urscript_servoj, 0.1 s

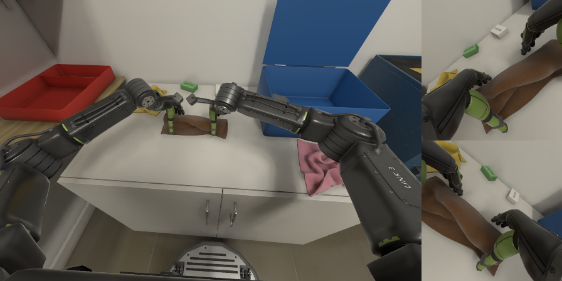R joints 80 16 -83 84 47 -71 69, 585 20 39, 1 11 -99, 100 9 2, 96, tips 15 -9 124, 21 103 125, 4 103 126, -13 103 122, -28 102 103. L joints 67 42 -64 93 55 -67 41, 590 170 38, -1 -11 -99, -99 16 -1, 96, tips 15 13 123, 22 -106 124, 4 -107 126, -13 -107 122, -28 -104 102. Torso joints 297. Base. Head 3 49. Camera 101 5 483, 66 3 -75, 5 -100 0
servoj([1.3907, 0.2811, -1.4565, 1.4642, 0.8275, -1.2307, 1.1980]) # right
rq_move(0) # right
set_thumb([0.015, -0.009, 0.124]) # right
set_index([0.021, 0.103, 0.125]) # right
set_middle([0.004, 0.103, 0.126]) # right
set_ring([-0.013, 0.103, 0.122]) # right
set_little([-0.028, 0.102, 0.103]) # right
servoj([1.1682, 0.7264, -1.1242, 1.6154, 0.9587, -1.1611, 0.7074]) # left
rq_move(0) # left
set_thumb([0.015, 0.013, 0.123]) # left
set_index([0.022, -0.106, 0.124]) # left
set_middle([0.004, -0.107, 0.126]) # left
set_ring([-0.013, -0.107, 0.122]) # left
set_little([-0.028, -0.104, 0.102]) # left
set_torso([0.297])
set_base([0.000, 0.000, 0.0000])
set_head([0.0493, 0.8502])

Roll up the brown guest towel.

servoj([1.3657, 0.2812, -1.4673, 1.4637, 0.7917, -1.2105, 1.2135]) # right
rq_move(1) # right
set_ring([-0.013, 0.104, 0.122]) # right
servoj([1.1443, 0.7229, -1.1314, 1.6112, 0.9290, -1.1392, 0.7187]) # left
set_little([-0.028, -0.104, 0.103]) # left
set_base([0.000, 0.000, -0.0001])
set_head([0.0479, 0.8497])
